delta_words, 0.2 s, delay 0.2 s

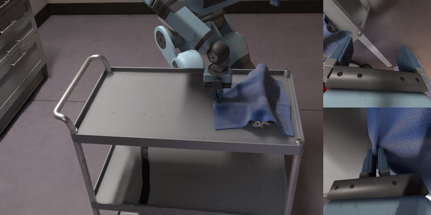R 140 796 1141, 0 100 0, 98 0 -21, 9. L 425 566 1429, 0 100 0, 82 0 58, 94. Camera 1680, -5 59 81, 100 8 0

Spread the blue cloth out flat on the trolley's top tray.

R left 88 up 10 away 21 ccw 2 close 3 L right 0
